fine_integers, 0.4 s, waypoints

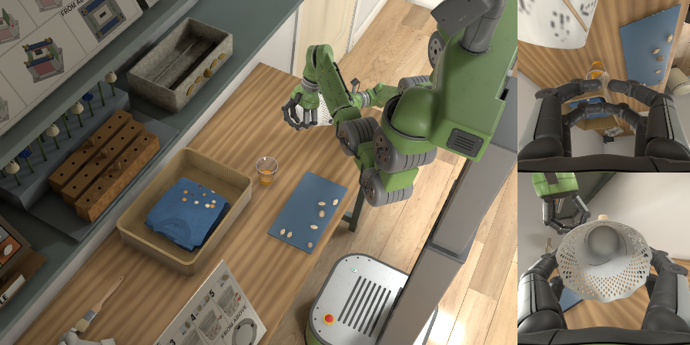R 437 -247 161, 57 81 14, 81 -53 -23, 112, tips 18 -65 147, 18 64 147, -18 64 147, -18 -62 147. L 462 -65 224, 9 31 -95, -94 34 2, 7, tips 19 13 131, 18 -11 131, -18 -6 129, -18 6 129. Base. Camera -22 1138 1606, 28 -55 -78, -87 -49 3
43743,-24666,16092,-15389,-5810,-15619,11204,1830,-6451,14705,1842,6353,14697,-1842,6358,14692,-1842,-6233,14706,46169,-6531,22449,-16494,23488,3017,749,1863,1254,13059,1842,-1095,13092,-1842,-624,12934,-1842,606,12920,0,0,0

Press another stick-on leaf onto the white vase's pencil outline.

43715,-24640,16149,-15345,-5803,-15644,9700,1745,-3550,15005,1942,2352,14797,-1742,2257,14793,-1742,-2534,14806,49314,-15368,25280,-13543,24950,2289,0,1864,547,12597,1842,9,12397,-1842,195,12446,-1842,-214,12433,-6,1,1
